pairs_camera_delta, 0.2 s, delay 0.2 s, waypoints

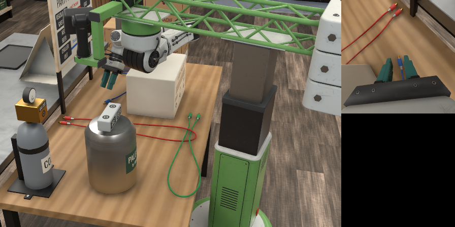R -302 -131 2000, -32 95 -1, -79 -26 56, 32. Base. Camera 1016, 3 -86 -52

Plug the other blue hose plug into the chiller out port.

position x=+0 y=+0 z=+0 rotation rx=+0.1 ry=+0.4 rz=+0.0 | base forward=+0 left=+0 turn_left=+0.0
